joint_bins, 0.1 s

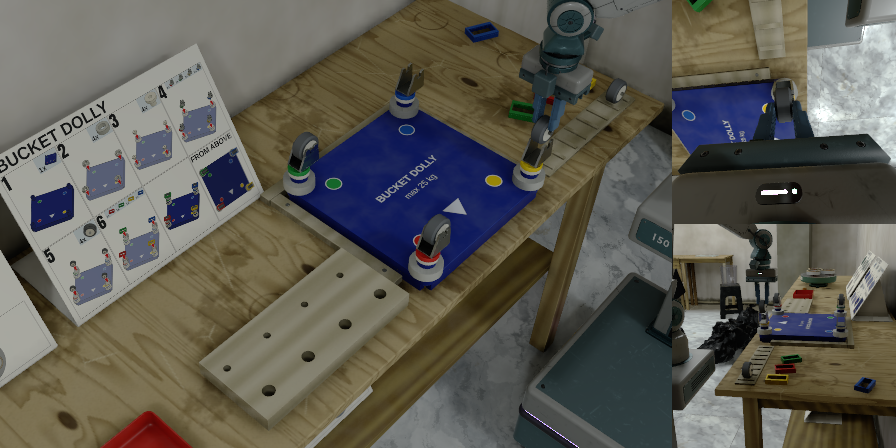R joints 24 1 -33 120 1 59 124, 262 -301 169, 0 1 -100, 2 100 1, 21. Torso joints 452. Base. Camera 1440 255 1200, -52 -46 -72, -67 74 1

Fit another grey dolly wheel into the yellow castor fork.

128 128 128 129 128 127 128 1 128 128 128 128
